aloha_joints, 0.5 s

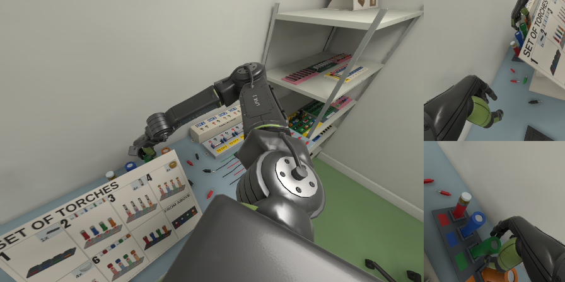R joints 105 64 -123 114 -127 47 -117, 492 -285 129, -1 0 -100, 100 8 -1, 43, tips 15 18 124, 23 76 126, 6 75 125, -9 41 66, -21 39 60. L joints 98 49 -98 84 113 -56 -31, 557 194 232, 0 0 -100, -50 87 0, 13, tips 15 -27 124, 15 -66 125, 7 -44 74, -10 -40 66, -21 -39 60. Torso joints 466. Base. Head -59 44. Camera 66 -71 618, 37 -62 -70, -86 -51 0
[1.711, 0.849, -1.709, 1.465, 1.980, -0.970, -0.539, 0.13, 0.015, -0.027, 0.124, 0.015, -0.066, 0.125, 0.007, -0.044, 0.074, -0.010, -0.040, 0.066, -0.021, -0.039, 0.060, 1.826, 1.120, -2.155, 1.987, -2.224, 0.812, -2.036, 0.45, 0.015, 0.018, 0.124, 0.023, 0.076, 0.126, 0.006, 0.075, 0.125, -0.009, 0.041, 0.066, -0.021, 0.039, 0.060, 0.466, 0.000, 0.000, 0.000, -1.031, 0.769]

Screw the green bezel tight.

[1.712, 0.849, -1.709, 1.466, 1.980, -0.971, -0.538, 0.13, 0.016, -0.027, 0.124, 0.015, -0.066, 0.125, 0.007, -0.044, 0.074, -0.010, -0.040, 0.066, -0.021, -0.039, 0.060, 1.822, 1.120, -2.154, 1.987, -2.226, 0.811, -2.033, 0.32, 0.015, 0.023, 0.124, 0.023, 0.069, 0.125, 0.006, 0.071, 0.125, -0.010, 0.041, 0.066, -0.021, 0.039, 0.060, 0.466, 0.000, 0.000, 0.000, -1.029, 0.769]
